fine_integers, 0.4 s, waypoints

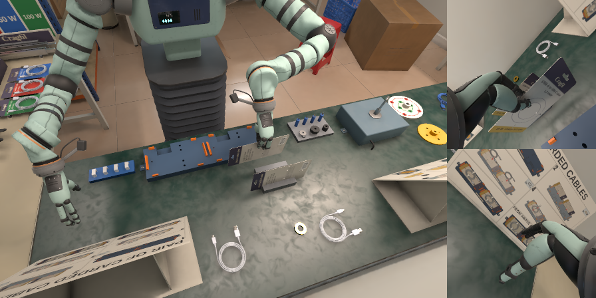R 523 -402 108, 0 0 -100, 100 0 0, 81, tips 13 -10 103, 18 89 104, 3 90 105. L 493 145 148, -4 0 -100, -100 -1 4, 0, tips 13 -33 105, 17 -41 105, 4 -41 105. Base. Camera 877 -99 723, -56 18 -81, 28 96 2
52251,-40217,10787,22188,22225,17,8060,1262,-1043,10327,1784,8903,10426,339,8965,10527,49259,14534,14827,22121,-21930,-424,0,1291,-3259,10474,1697,-4101,10510,423,-4137,10547,0,0,0

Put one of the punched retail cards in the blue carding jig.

52279,-40309,10810,22187,22226,24,8060,1258,-1031,10331,1784,8896,10429,337,8961,10529,41995,66,13795,21340,-21278,-1873,0,1394,-4409,10081,1653,-3373,10237,385,-3772,10324,18,-25,3
